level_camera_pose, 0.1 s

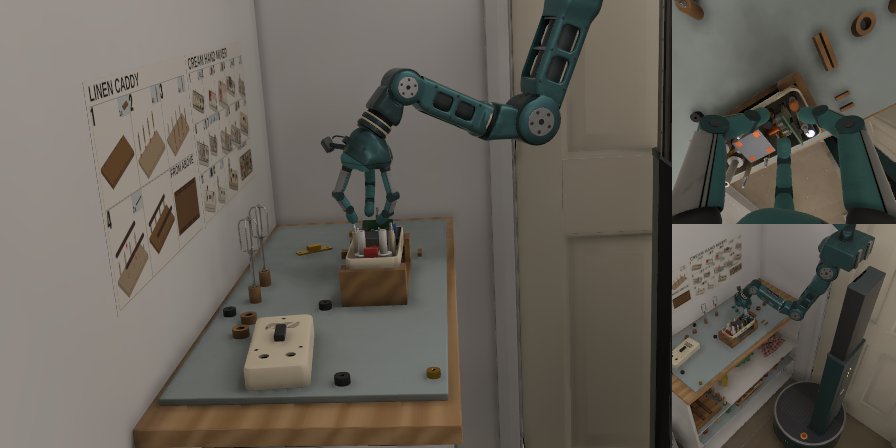R 28 397 1580, -6 100 8, 92 2 38, 41, tips 0 -29 152, 25 14 153, -25 14 153. Base. Camera 527, -2 25 97, 100 8 0
R507599645494600508592502538041t500500500i500500500m500500500 B500500500

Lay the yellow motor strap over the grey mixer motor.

Rm500501500 B505500500
